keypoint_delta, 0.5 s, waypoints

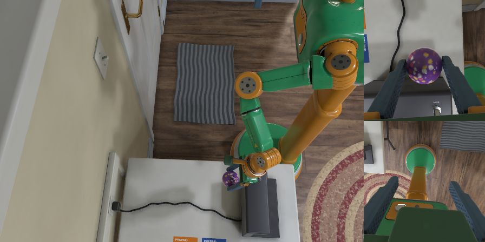R 176 656 664, 0 100 0, 5 0 100, 80. L 131 1089 281, -34 94 0, 3 1 100, 55. Camera 1248, -2 91 41, 100 3 0

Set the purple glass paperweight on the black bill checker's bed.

R500500500500500499500500499 L608477458501501493501502513
